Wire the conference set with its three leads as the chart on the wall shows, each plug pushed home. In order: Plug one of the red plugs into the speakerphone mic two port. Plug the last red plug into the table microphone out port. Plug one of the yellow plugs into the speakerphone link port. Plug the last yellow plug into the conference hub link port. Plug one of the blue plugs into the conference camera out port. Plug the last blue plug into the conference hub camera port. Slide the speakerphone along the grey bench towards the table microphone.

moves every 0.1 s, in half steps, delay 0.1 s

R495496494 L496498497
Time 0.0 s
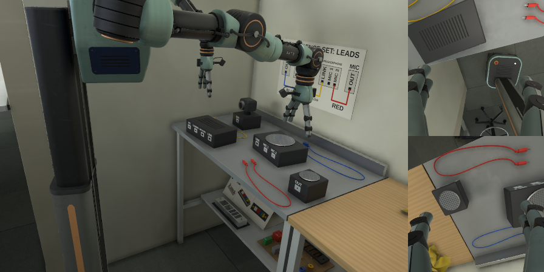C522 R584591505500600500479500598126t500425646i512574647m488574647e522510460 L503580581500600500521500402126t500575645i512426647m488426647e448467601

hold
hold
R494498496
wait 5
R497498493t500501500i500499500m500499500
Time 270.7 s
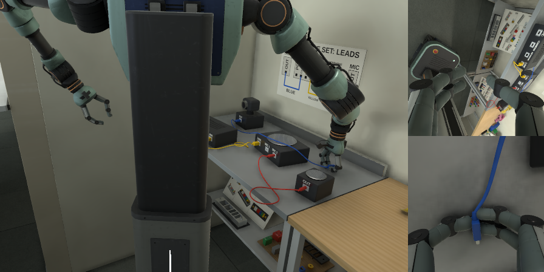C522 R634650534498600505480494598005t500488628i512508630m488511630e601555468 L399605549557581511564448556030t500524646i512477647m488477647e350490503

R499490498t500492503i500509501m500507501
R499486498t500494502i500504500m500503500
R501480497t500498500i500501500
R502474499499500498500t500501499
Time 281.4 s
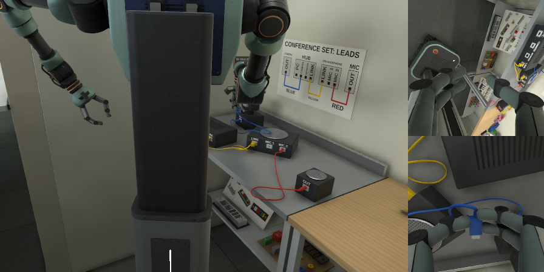C522 R543612605503599513453490588009t500485630i512509628m488514630e541564517 L397605547557581512563448558030t500524646i512477647m488477647e349490500

B491498559
B489497566
B489497566
B490497562
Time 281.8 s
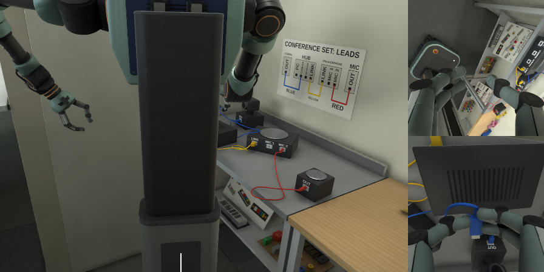C522 R517612609501599514439490578009t500485630i512509628m488514630e530564522 L383605528554581521552448567030t500524646i512477647m488477647e344490473

B492498552
B495499536
B498499519
hold
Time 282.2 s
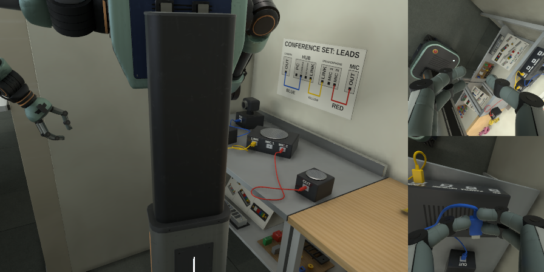C522 R494612608499599514427490568009t500485630i512509628m488514630e519564526 L374605507550581530541447574030t500524646i512477647m488477647e343490448

hold
hold
hold
hold
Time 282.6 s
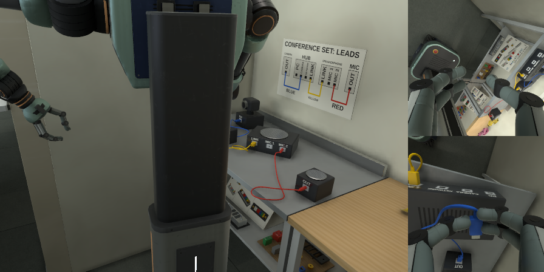C522 R492612610499599513427490567009t500485630i512509628m488514630e519564526 L373605507550581530541448575030t500524646i512477647m488477647e343490447

hold
hold
hold
hold
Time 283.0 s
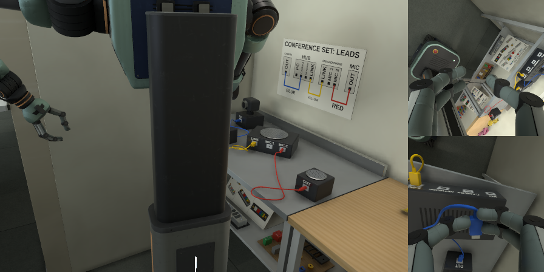C522 R492612609499599514427490567009t500485630i512509628m488514630e519564526 L373605507550581530541448575030t500524646i512477647m488477647e343490447

hold
hold
R499500494
R489518476494500501500
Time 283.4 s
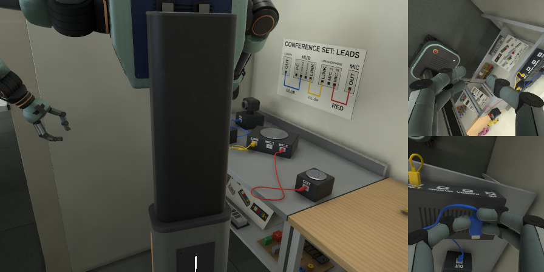C522 R492612609499599514427490567009t500485630i512509628m488514630e519564526 L373605507550581530541448575030t500524646i512477647m488477647e343490447

R474538455487502500500
R460552428483502501500
R452556412483504506500
R452548408487504515500
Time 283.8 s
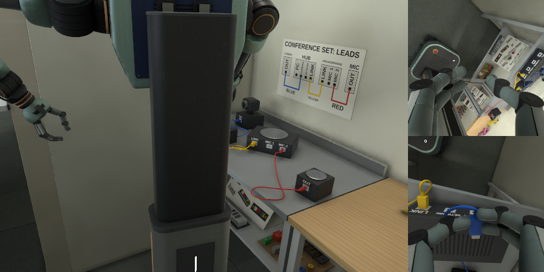C522 R485621598498600504428496569009t500485630i512509628m488514630e515566522 L373605507550581530541448575030t500524646i512477647m488477647e343490447

R453544414494506520500
R468558460507504510500
R485574511514502498500
R505564548514500493500
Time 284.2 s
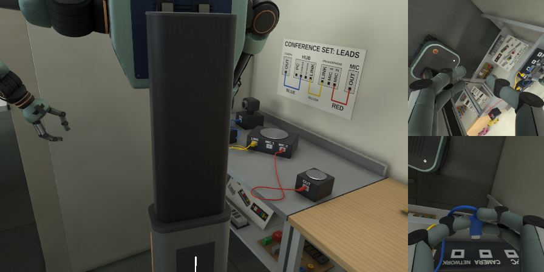C522 R476633585490599504430490571009t500485630i512509628m488514630e513572509 L373605507550581530541448575030t500524646i512477647m488477647e343490447

R522540565509498496500
R527518558505498497500
R525504539502500499500
R515498517
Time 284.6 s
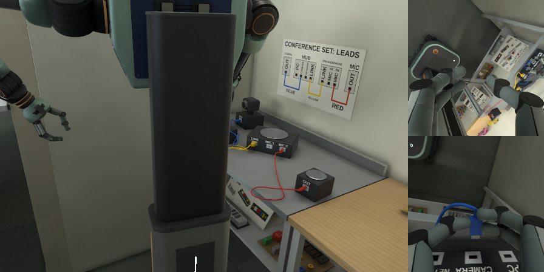C522 R480641597493599509429489570009t500485630i512509628m488514630e514567518 L373605507550581530541448575030t500524646i512477647m488477647e343490447

hold
hold
hold
hold
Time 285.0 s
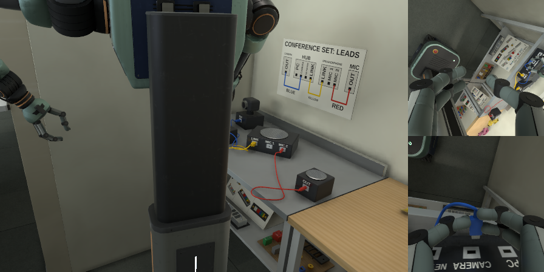C522 R481641598493599509430489570009t500485630i512509628m488514630e514566521 L373605507550581530541448575030t500524646i512477647m488477647e343490447

hold
hold
R502498499
hold
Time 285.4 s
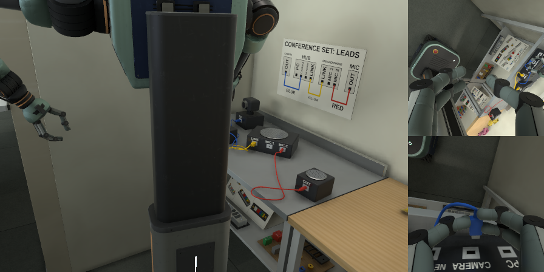C522 R481641599493599509430489570009t500485630i512509628m488514630e514566521 L373605507550581530541448575030t500524646i512477647m488477647e343490447

R502498499
hold
hold
R517498508498508496500
R528496513495514494500
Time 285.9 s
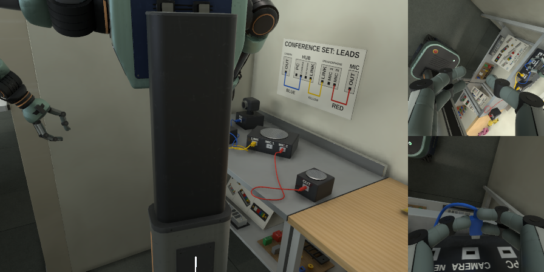C522 R481642599494599509430489571009t500485630i512509628m488514630e514566521 L373605507550581530541448575030t500524646i512477647m488477647e343490447

R528496513496512495500
R523498511496506497500
R518498509
R511496506
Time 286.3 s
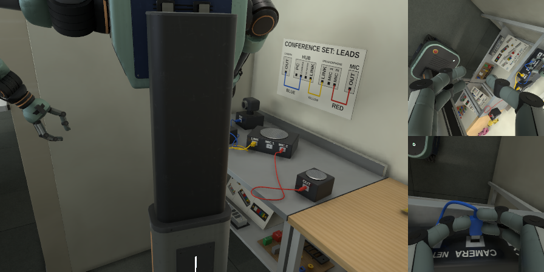C522 R486641602498600506435494576009t500485630i512509629m488514630e515563526 L373605507550581530541448575030t500524646i512477647m488477647e343490447

R511496506
R514498507
hold
hold
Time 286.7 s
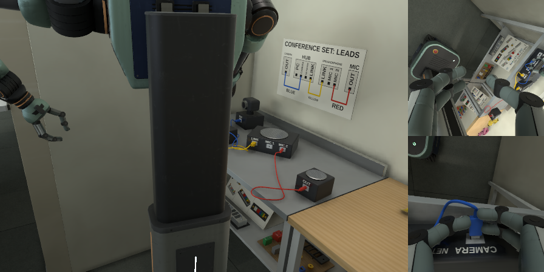C522 R487641602497600506435494576009t500485629i512509629m488514630e516562527 L373605507550581530541448575030t500524646i512477647m488477647e343490447

R511498506
R514498507
R518498509
R521498512503500501500
R521498512512500507500
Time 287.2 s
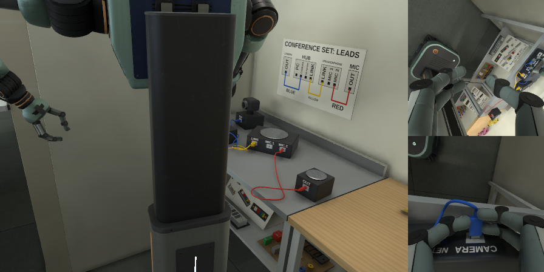C522 R487641603497600506435494576009t500485630i512509629m488513630e516562527 L373605507550581530541448575030t500524646i512477647m488477647e343490447

R521498512519500513500
R518498509507500506500
R515498508492500493500
R516500510484500485500
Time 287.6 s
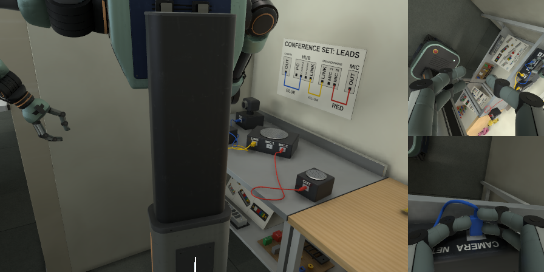C522 R488641603492599513436485575009t500486629i512510629m488514631e519566523 L373605507550581530541448575030t500524646i512477647m488477647e343490447

R516500510482500484500
R517500512482500486500
R519500511489502492500
R520500510503502501500
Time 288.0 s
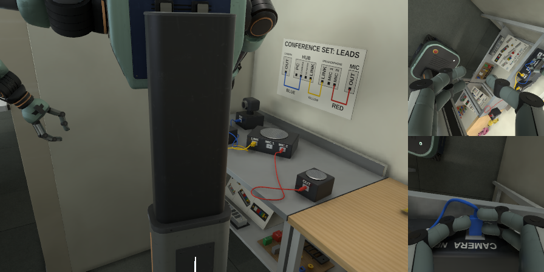C522 R488641603502600500435501576009t500485629i512509628m488513630e515556533 L373605507550581530541448575030t500524646i512477647m488477647e343489447

R522500509513500509500
R521498508515500508500
hold
hold
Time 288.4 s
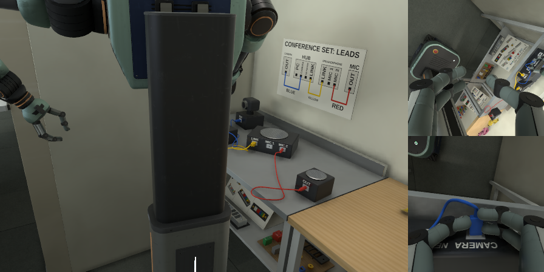C522 R489641604498600506435494576009t500486629i512510629m488514631e517561529 L373605507550581530541448575030t500524646i512477647m488477647e343489447

hold
R510500502i500491496
R506500499t500507495i500497498m500494496
R505500497t500497499i500507501m500503499
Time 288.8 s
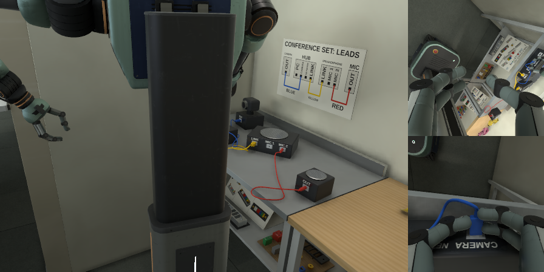C522 R489641604498600506436494576009t500486629i512510629m488514631e517562528 L373605507550581530541448575030t500524646i512477647m488477647e343490447

Rt500490502i500513502m500508500
Rt500489502i500513502m500509500
Rt500492501i500512502
Rt500497499i500505501m500503500
